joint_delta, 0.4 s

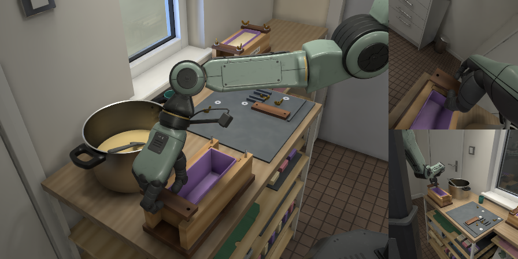R joints 12 29 59 31 -67 -60, 714 -28 127, -1 0 -100, 76 65 0, 20, tips 23 29 129, 23 83 130, 8 54 77, -14 51 67. Torso joints 802. Base. Camera 757 498 703, -17 -78 -60, -97 24 -4

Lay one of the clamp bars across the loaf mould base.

R493518476471490529485t500503499i500497499m500500500r500500500 B500500500
